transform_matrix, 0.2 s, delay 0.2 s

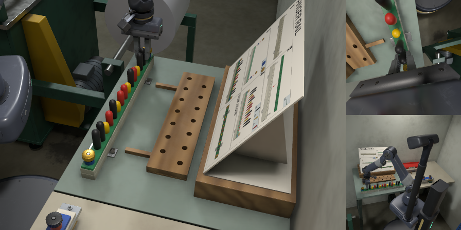R 490 195 77, 1 0 -100, -92 40 -1, 18. Base. Camera 389 -804 745, 15 72 -67, 99 -16 4
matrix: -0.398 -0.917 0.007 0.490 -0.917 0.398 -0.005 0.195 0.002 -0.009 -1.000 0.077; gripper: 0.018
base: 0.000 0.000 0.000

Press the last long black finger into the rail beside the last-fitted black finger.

matrix: -0.398 -0.917 0.008 0.490 -0.917 0.398 -0.005 0.195 0.002 -0.009 -1.000 0.071; gripper: 0.009
